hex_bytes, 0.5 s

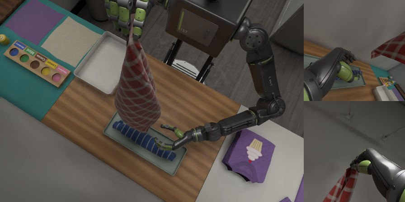R -18 266 197, -25 49 -84, -26 -86 -43, 0, tips 14 49 124, 22 54 127, 4 51 127, -12 47 122, -28 49 110. L 60 855 110, -88 17 44, 45 1 89, 46, tips 15 -16 125, 21 -77 125, 4 -78 125, -13 -78 122, -28 -80 109. Base. Camera 1820, 3 96 29, 100 -3 0

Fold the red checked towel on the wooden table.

8027FF7FB800800800FFF80080080080080080080080080080080080080080080089E7069DA9258B67D6839800800800800800800800800800800800800800800800800800800
